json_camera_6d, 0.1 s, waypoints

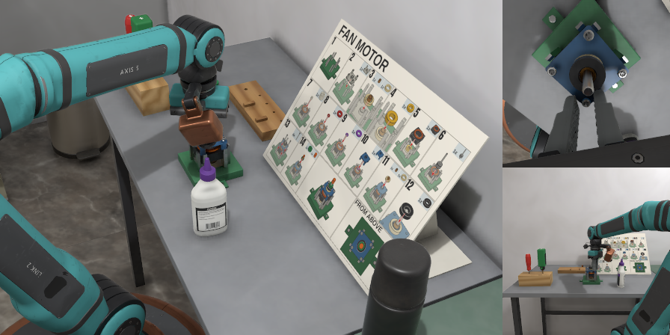R -100 -56 1337, 0 78 63, 99 7 -8, 18. Camera 889, 0 -78 -62
{"arm": {"position": [-0.100, -0.056, 1.337], "rotation": [0.106, -0.622, 0.776, 0.994, 0.065, -0.083], "gripper": 0.018}}

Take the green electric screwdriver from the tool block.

{"arm": {"position": [-0.102, -0.082, 1.320], "rotation": [0.100, -0.623, 0.776, 0.995, 0.063, -0.078], "gripper": 0.018}}
